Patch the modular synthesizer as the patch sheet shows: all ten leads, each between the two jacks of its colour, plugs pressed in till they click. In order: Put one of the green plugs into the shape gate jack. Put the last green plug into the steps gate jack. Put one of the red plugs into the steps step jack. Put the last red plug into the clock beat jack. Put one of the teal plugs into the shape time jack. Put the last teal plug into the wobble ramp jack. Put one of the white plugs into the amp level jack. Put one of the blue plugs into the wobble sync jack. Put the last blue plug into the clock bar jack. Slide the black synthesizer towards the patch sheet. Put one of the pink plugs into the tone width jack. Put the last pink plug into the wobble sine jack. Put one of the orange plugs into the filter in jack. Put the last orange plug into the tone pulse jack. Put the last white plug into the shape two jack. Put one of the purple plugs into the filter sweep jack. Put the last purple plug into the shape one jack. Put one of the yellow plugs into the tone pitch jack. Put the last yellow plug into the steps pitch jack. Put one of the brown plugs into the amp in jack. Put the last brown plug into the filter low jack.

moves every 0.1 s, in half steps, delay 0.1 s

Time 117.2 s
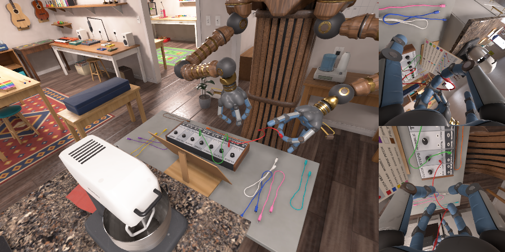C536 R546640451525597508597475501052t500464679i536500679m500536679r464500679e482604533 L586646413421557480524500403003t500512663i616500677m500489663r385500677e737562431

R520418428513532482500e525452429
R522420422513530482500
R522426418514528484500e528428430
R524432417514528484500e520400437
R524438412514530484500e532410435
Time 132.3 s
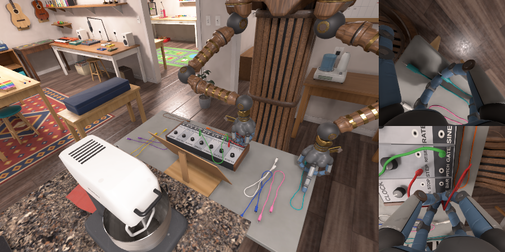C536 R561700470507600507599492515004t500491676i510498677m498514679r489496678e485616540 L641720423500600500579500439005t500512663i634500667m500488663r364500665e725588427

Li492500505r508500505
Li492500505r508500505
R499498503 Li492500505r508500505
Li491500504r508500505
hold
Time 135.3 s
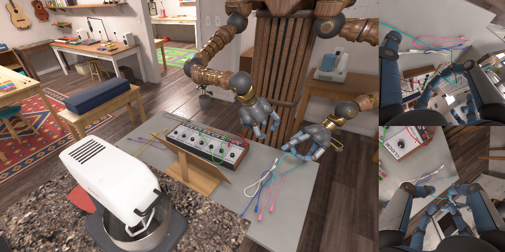C536 R571639421548586514581462456052t500464679i536500678m500536679r465500678e499593507 L606676416429569483530507405004t500512663i624500673m500488663r376500673e748582445

R532482424512522488500 L467472496483510520500t500481482i498500501m500529471r502500501
R531504454506516490500 L473478500486508516500
R524520486 L482484500492504511500t500480481i497500502m500530470
R523534506499502498500 L490490503496502504500m500531469r502500501
R531546514 L496494504
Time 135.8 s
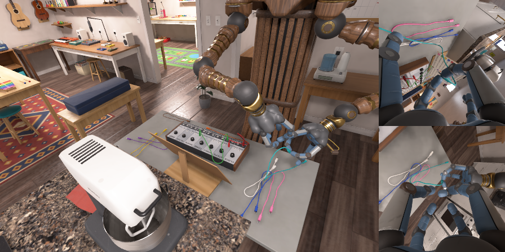C536 R579640410556582514573459445052t500464679i536500678m500536679r465500678e510593500 L600671415421558481524500403004t500512663i622500674m500488663r378500674e749588448

R543560514e518530500 L499498503t500479479i498500501m500532467r503500501
R553572516e522534500
R553572516e525536501 Lt500478479i498500501m500532466r502500501
R547568514 Lt500478478i498500501m500533465
R536552514
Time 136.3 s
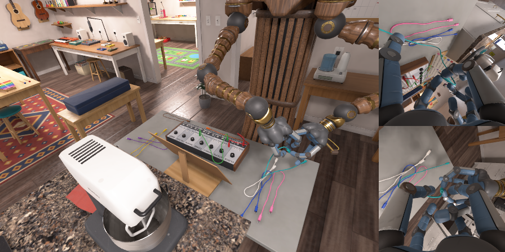C536 R593659413556581514573459445052t500464679i536500678m500536679r465500678e515603501 L600671415421558481524500403004t500512663i619500675m500488663r381500675e749588448

R523536511 Lt500477477i498500501m500534463r502500501
R512520507
hold
Li498500501m500535462r502500501
hold
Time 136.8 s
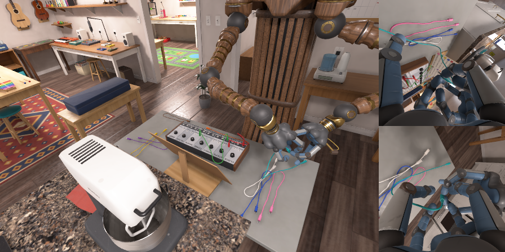C536 R596665414556581514573459445052t500464679i536500678m500536679r465500678e517606501 L600671415421558481524500403004t500512663i617500677m500488663r383500676e749588448

hold
Rt500505500i496500500m500495500r504500500
hold
Ri496500500r504500500
Rt500505500i496500500m500495500r504500500
Ri496500500m500495500r504500500
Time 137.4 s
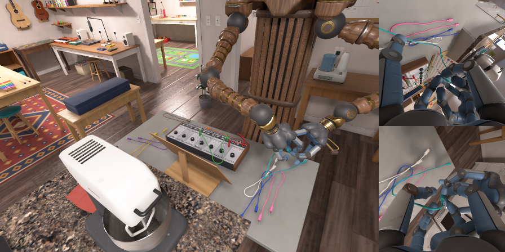C536 R596665414556582514573459445042t500469679i531500679m500531679r469500679e517606501 L600671415421558481524500403004t500512663i617500677m500488663r384500677e749588448

Rt500505500i496500500m500495500r504500500
Rt500505500i496500500m500495500r505500500
Rt500505500i496500500m500495500r505500500
Rt500505500i496500500m500495500r505500500
Rt500505500i495500500m500495500r505500500
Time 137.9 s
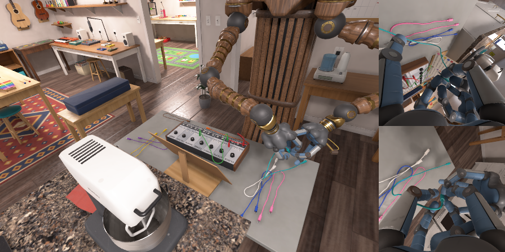C536 R596665414556582514573459445027t500477679i526500679m500524679r475500679e517606501 L600671415421558481524500403004t500512663i617500677m500488663r384500677e749588448

Rt500505500i495500500m500495500r505500500
Rt500505500i495500500m500494500r505500500
Rt500505500i495500500m500494500r505500500
Rt500505500i495500500m500494500r505500500
Rt500505500i495500500m500494499r505500500
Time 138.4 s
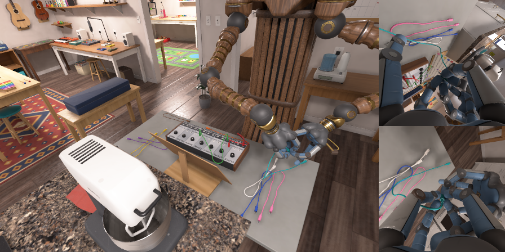C536 R596665414556582514573459445012t500485679i519500679m500517680r482500679e517606501 L600671415421558481524500403004t500512663i617500677m500488663r384500677e749588448

Rt500505500i495500500m500493499r506500500
Rt500501500i494500500m500498499r506500500
Ri494500500r506500500
Rt500503499i498500499m500495498r503500499
Rt500519489i476500484m500472483r525500483
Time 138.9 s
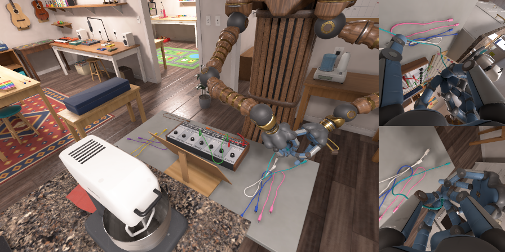C536 R596665414556582514573459445009t500486680i514500680m500515680r486500681e517606501 L600671415421558481524500403004t500512663i617500677m500488663r384500677e749588448

Rt500533477i458500464m500454464r543500463
Rt500539467i449500449m500446447r552500447
Ri450500450m500447448r550500449
hold
Rt500537469i451500451r549500451
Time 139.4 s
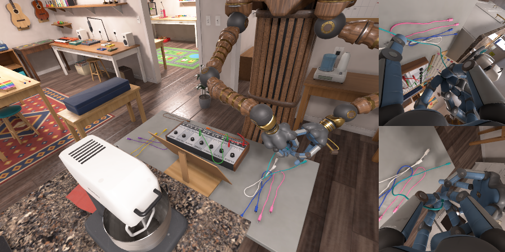C536 R596665414556581514573459445004t500490678i513500678m500513679r489500678e517606501 L600671415421558481524500403004t500512663i616500677m500488663r384500677e749588448

hold
Lt500479480i500500499m500532467r500500499
Lt500506503i493500502m500495499r506500502
Lt500511507m500481511
Lt500514508
Lt500510506m500480511
Lt500500502m500495506
Lt500495500m500503503
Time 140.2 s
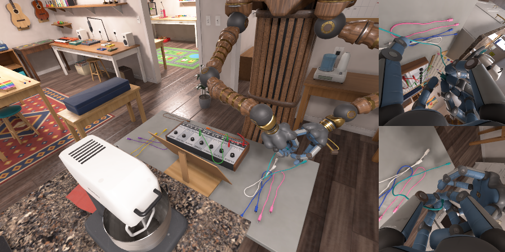C536 R596665414556582514573459445004t500490678i513500678m500513679r489500678e517606501 L600671415421558481524500403036t500525670i610500679m500469674r389500679e749588448

Lt500495500m500506502
Lt500499503m500503503
Lt500507508
Lm500500502
hold
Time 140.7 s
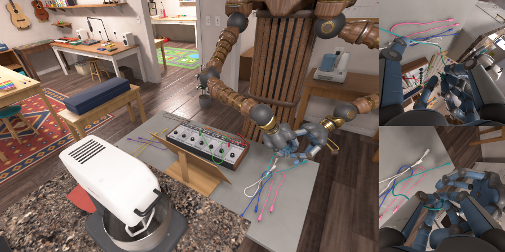C536 R596665414556582514573459445004t500490678i513500678m500513679r489500678e517606501 L600671415421558481524500403032t500524676i610500679m500472679r389500679e749588448

hold
R479498499 L525494510t500499496i528500485m500501488r472500485
R458498492 L553492516t500504486i529500484m500495485r471500484
R441496489 L575490521t500506487m500495486r476500486
R437496489 L581490524i514500490r486500489
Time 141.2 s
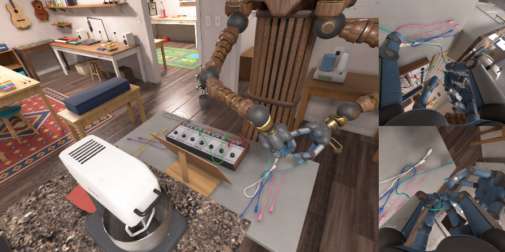C536 R590665412556581514573459445004t500490678i513500678m500513679r489500678e515605502 L608670417421558480524500403035t500528670i634500667m500473667r366500667e756581454

R457498494 L558498523502500495500i509500493m500497498r491500492
L530510521505500487500t500500498i507500495
Rt500536470i450500451m501447448r549501450 L526526525510498475500t500500499i504500497r497500498
L537536538515496463500t500500498e476450456
L545542547517494454500r499500500
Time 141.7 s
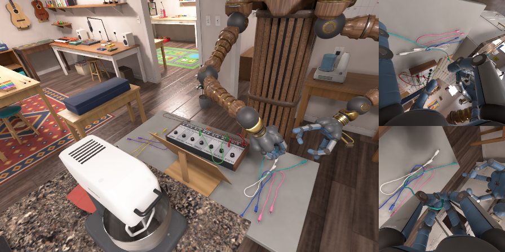C536 R583665411556581514573459445004t500490678i513500678m500513679r489500678e514605502 L622674423430569483526502403044t500532664i646500657m500468663r354500657e757569453

L550546551518494451500
L550548551517492449500
L550550551516492447500
L546556548516492447500
R499498503 L540562545516492447500
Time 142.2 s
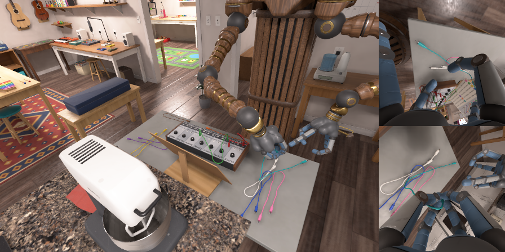C536 R583665411556582514573459445004t500490678i513500678m500513679r489500678e514605502 L637688436469595492535503406044t500532663i646500658m500468663r354500657e743563436

L529568535513494454500
L518568522509496464500
L508554512505498479500e448552472
L501536506e488548499
L500518504e501532506
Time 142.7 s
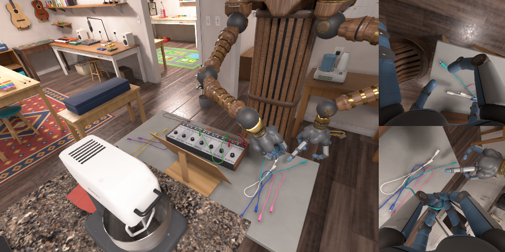C536 R583665411556582514573459445004t500490678i513500678m500513679r489500678e514605502 L644705443500600500540500408044t500532663i646500658m500468663r354500657e727575426

hold
hold
hold
hold
hold
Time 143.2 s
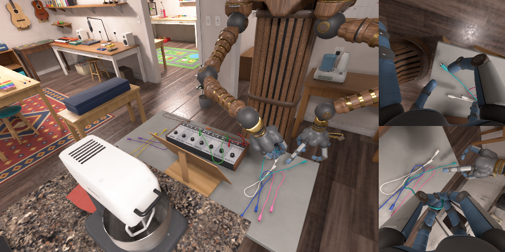C536 R583665411556582514573459445004t500490678i513500678m500513679r489500678e514605502 L644707443500600500539500408044t500532663i646500658m500468663r354500657e728576426

L501522502500504500500t500497500m500505500
L499546503500508500500e497546508
L497554504500508500500t500496500m500505500e506568521
Rt500536471i450501450m502447447 L499550503t500494500m500505500e503558519
L502534504497502499500m500505500e495534507
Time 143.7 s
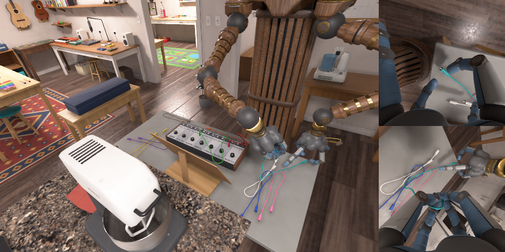C536 R583665411556582514573459445004t500490678i513500678m500513679r489500678e514605502 L644717443500600501535501406036t500528663i646500658m500473663r354500657e728588429

L499516503t500495500m500505500
L499504503t500495500m500506500
L499500503500500500500t500495500m500506500
Lt500495500m500506500
Lt500495500m500506500
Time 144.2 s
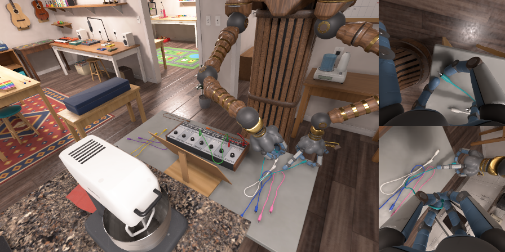C536 R583665411556582514573459445004t500490678i513500678m500513679r489500678e514605502 L644720443500600500534500406019t500520663i646500658m500481663r354500657e727590429

Lt500495500m500506500
Lt500495500m500506499
Lt500495500m500506499
Lt500497500m500503500
Rt500535472r549502451 Lt500498498i499500501m500504497r501500501
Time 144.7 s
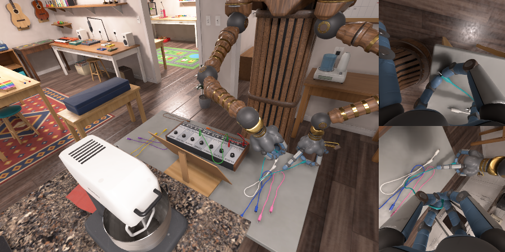C536 R583665411556582514573459445004t500490678i513500678m500513679r489500678e514605502 L644720443500600500534500406006t500513664i646500658m500488664r354500657e727589429

Lt500495496i496500503m500508494r504500503
R498498505 L501498502t500492494i493500506m500512491r507500506
R488494512497498504500e490492503 L501486502t500495497m500508495
R476488523496494504500e476492514 L499470503i495500504m500507496r506500504
R454480543491490504500e454496529 L490448503500502504500i498500502m500507495r503500502
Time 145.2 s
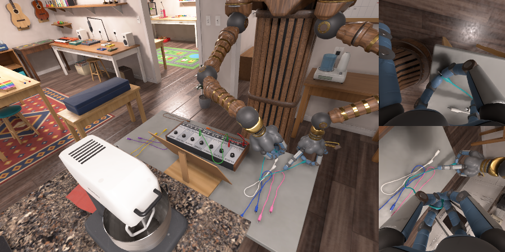C536 R581664412555583514574460446004t500490678i513500678m500513679r489501678e511604504 L644718443500600500534500406004t500512663i640500663m500489663r360500663e728587429

R436474561488486508500e436500547 L479430504503506510500m500508495r502500502
R422468572487482509500e430498557 L462422503503508514500
R416466578487480509500e430494561 L443426502503510519500t500495496i502500498m500509494r501500501
R414466578487480511500e432488565 L431430501504512521500t500494495m500509493r498500498
R414468578490478512500e438486564 L428432500504512521500t500493495m500510492
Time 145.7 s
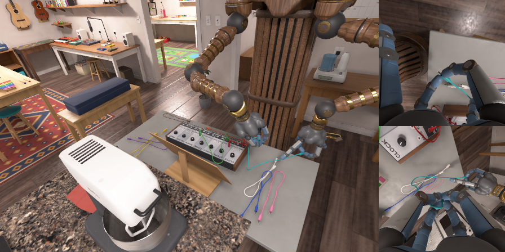C536 R562657429546588510584460463004t500490678i513500678m500513679r489501678e490603522 L633699443488599502527505404004t500513663i639500664m500489664r363500665e730575427

R414466578490478512500e441484565 L427434501503512523500i498500501m500511492r500500499
R415466580490478512500e443482569 L426436503501512524500t500492494i495500503m500512491r503500502
R413468581490478512500e448482570 L426436503500512522500
R413472581490478512500e453482572 L425436502500512522500i497500503m500513490r503500503
R414476583492476511500e456482578 L425438502501512524500t500491493i498500502m500514489r503500502
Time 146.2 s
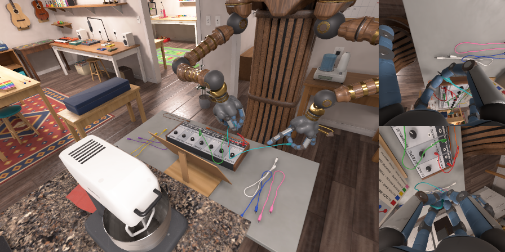C536 R538649451534594507593467485004t500490678i513500678m500513679r489501678e474600544 L612681443468595506514511402004t500513663i635500665m500489663r364500665e726568424

R414480583493476512500i449501449e459482580 L425440502501510524500
R415488585493478512500e464484585 L423440502500510522500t500490492i499500501m500515488
R417494588493478512500e467486592 L423440502498510523500i498500501m500516487r501500501
R419506589493476512500e469476596 L422440501498510523500
R425518591493476512500e470460597 L422440501496510524500t500489491i499500500m500518486r502500501
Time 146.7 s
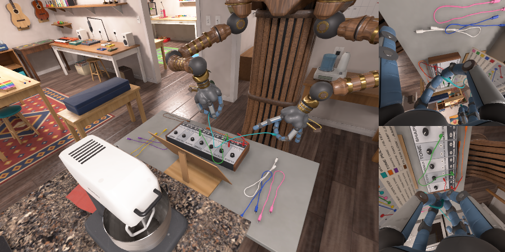C536 R514646473522597505597478508004t500490678i513500678m500513679r489501678e464595570 L590664442450586510501512401004t500512663i633500668m500489663r366500667e721566420

R433536589495478513500e479472597 L423440502496510524500t500488490i499500501m500518485r502500501
R441552587495478513500e493498595 L425442502496510524500
R451566580495478513500e503514588 L424442500496508524500t500487490i497500502m500520484r501500501
R459578576495478513500e510520582 L424440500496508524500t500487489i498500501m500520483r502500501
R467588568495478513500e514524573 L423440502496508524500
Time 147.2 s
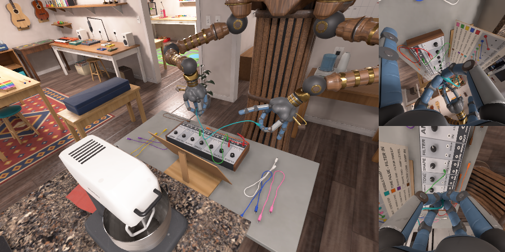C536 R497660497509600502595490531004t500490678i513500678m500513679r489501678e462595598 L568648442434574513490508401004t500512663i631500669m500489663r369500669e713568416

R472594556495478513500e516524559 L425442502496508524500t500486488i499500501m500522481r502500501
R484598535496484511500 L429446502496508524500
R493592517499490507500t501534473i449502448m502446446 L437450500495506522500t500485487i498500501m500523480r501500501
R499568507500496504500 L457464499496502515500
R501540502 L476478501498502510500t500484486m500524478r502500501
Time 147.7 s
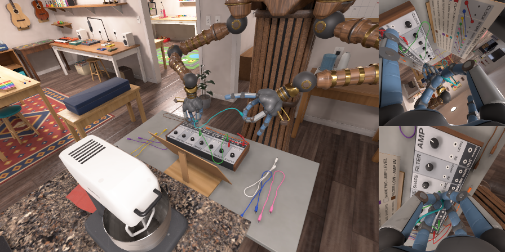C536 R491686507501600500589499545004t500490678i513501678m500513679r489501678e467603607 L547632442421560516481501402003t500512663i628500671m500489663r371500670e704572413

R503516501 L491488500i498500501m500525478r502500501
L499496503499500503500
Lt500483485i498500501m500526476r502500501
hold
Lt500482484i498500501m500527475r502500502
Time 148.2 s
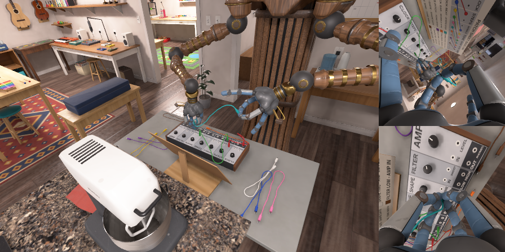C536 R491690507500600500589500545004t500490678i513501678m500513679r489501678e467604607 L545631442420557516481500402003t500512663i626500672m500489663r374500671e703573413

Li498500501m500527474r502500501
R502500499 L503498501t500481483i498500501m500528473r502500501
L504500500
Lt500480482i498500501m500529471r502500501
R503498501
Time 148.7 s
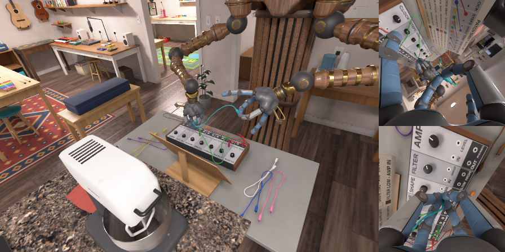C536 R491690507500600500589500545004t500490678i513501678m500513679r489501678e467604607 L545631442420557516481500402003t500512663i624500673m500489663r376500673e703573413

L501498502t500479481i498500501m500530470r502500501
Li498500501m500531469r502500501
hold
Lt500478479i498500501m500532467r502500501
hold
Li497500501m500533465r502500501
R501502502
R500514500501500502500 Lt500477478i498500501m500534464r502500501
R500524500t501533474r549502452
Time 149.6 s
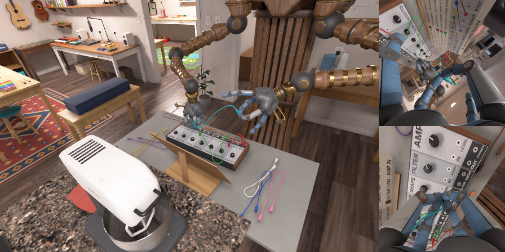C536 R491691507500600500589500545004t500490678i513501678m500513679r489501678e467604607 L545631442420557516481500402003t500512663i619500675m500489663r380500675e703573413

R498524501501500502500 Lt500476476i498500501m500535462r503500501
R498518501
R503510501
R505506502
R504504500 Li498500501m500535461r501500501
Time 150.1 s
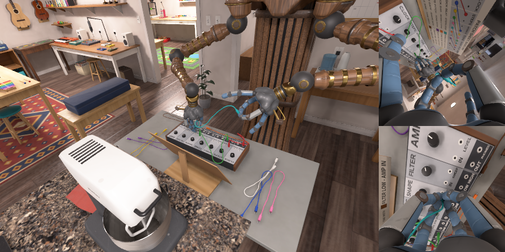C536 R491696506499600501589501545004t500490678i513501678m500513679r489501678e468606606 L545631442420557516481500402003t500512663i617500676m500489663r383500676e703573413

R504504500
R503504501
R501504502t500537469i451499451m500447448r549499450
R501504502
R501504502
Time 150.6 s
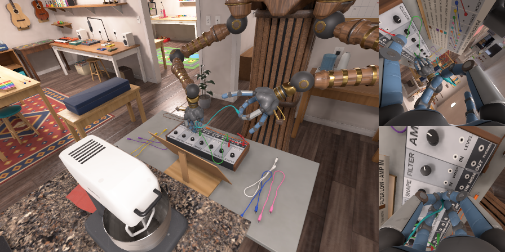C536 R491698506499600501589501545004t500490678i513500678m500513679r489500678e469607606 L545631442420557516481500402003t500512663i616500677m500489663r384500677e703573413

hold
hold
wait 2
R501506502
R501510502
R501514502
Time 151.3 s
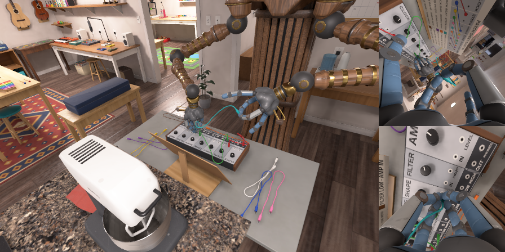C536 R491698506499600501589501545004t500490678i513500678m500513679r489500678e469608606 L545631442420557516481500402003t500512663i616500677m500489663r384500677e703573413

R501514502
R501516502
R501518502
R501518502
hold
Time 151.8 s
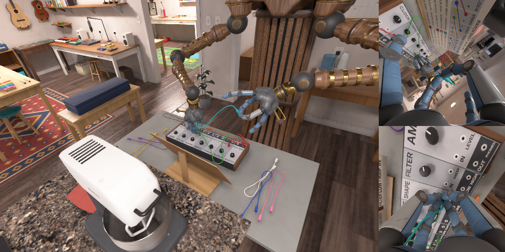C536 R491700506499600501589501545004t500490678i513500678m500513679r489500678e469609605 L545631442420557516481500402003t500512663i616500677m500489663r384500677e703573413

R501506502
R501500502
hold
hold
hold
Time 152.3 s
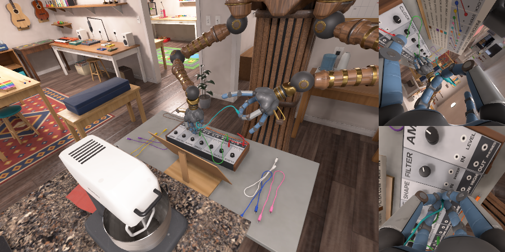C536 R491700506499600501589501545004t500490678i513500678m500513679r489500678e469608605 L545631442420557516481500402003t500512663i616500677m500489663r384500677e703573413

hold
Ri451500452
Rt500529476i458500462m500455459r541500461
Rt500505491i485500485m500483484r514500485
Rt500479501i515500499m500514498r483500499
R501498502t500478501i523500502m501523501r475501502
Rt500474503i526501503m501527503r472501503
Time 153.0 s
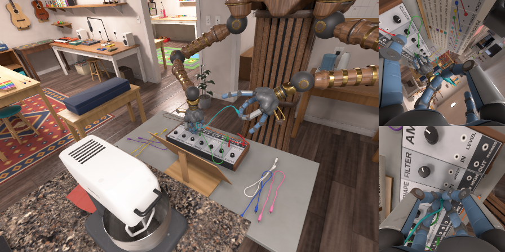C536 R491701506499600501589501545026t500475678i522500676m500521676r479500676e469609605 L545631442420557516481500402003t500512663i616500677m500489663r384500677e703573413

Rt500488501i517500503m500518503r483500503
Rt500497501i505500501m500506501r495500501
Rm500499500
Ri498500500m500498500
R503498501
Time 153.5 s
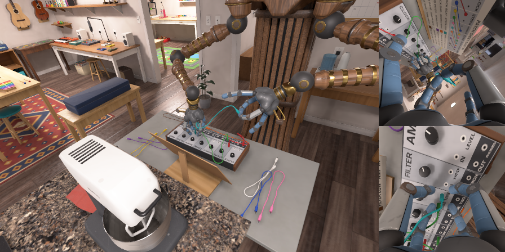C536 R491700506499600501589501545052t500464679i536500679m500536679r464500679e469608605 L545631442420557516481500402003t500512663i616500677m500489663r384500677e703573413

R503496501r501500500
R501492502
R501486502
R501478502
R501452502
R502418499
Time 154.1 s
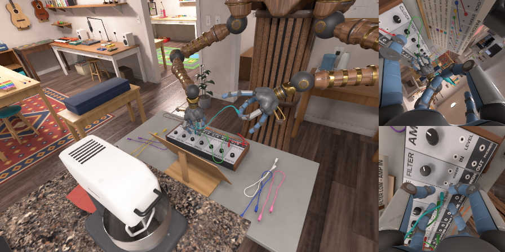C536 R491696507499600501589501545052t500464679i536500679m500536679r464500679e468606606 L545631442420557516481500402003t500512663i616500677m500489663r384500677e703573413

R503394496498510496500
R505384493499526489500
R509384482499536485500
R514386469499542480500
R521390456501544479500
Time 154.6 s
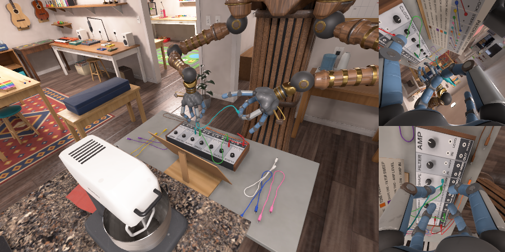C536 R493667503506600498597494525052t500464679i536500679m500536679r464500679e465598605 L545631442420557516481500402003t500512663i616500677m500489663r384500677e703573413

R525394447503542479500e485478443
R528398439505542478500e485474434
R529402437505544479500e487474428
R532404433507544479500e490474425
R532404430507542479500e493472423
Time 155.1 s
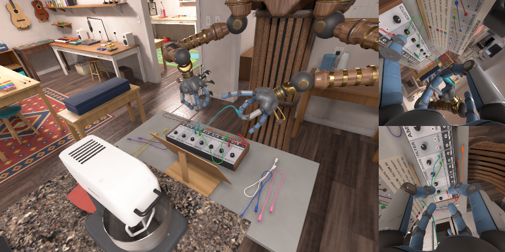C536 R500638488524597496596476484052t500464679i536500679m500536679r464500679e461591588 L545631442420557516481500402003t500512663i616500677m500489663r384500677e703573413

R532406430509542478500e495466422
R534410429511542477500e498464423 L502498504
R535410427513542476500e501464421
R536410424513540476500e505460420
R538414423513540478500e508462422
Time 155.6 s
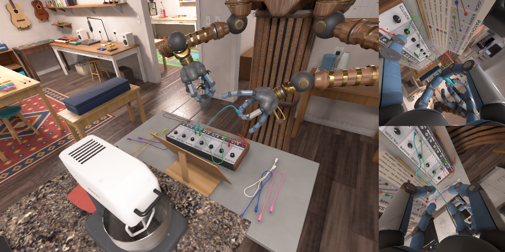C536 R509613467541591493575462446052t500464679i536500679m500536679r464500679e460580568 L545631442420557516481500402003t500512663i616500677m500489663r384500677e703573413

R540418422515540477500e513464422
R544438427515536477500e515472428
R549464436514530479500
R541492457509520487500
R530516483
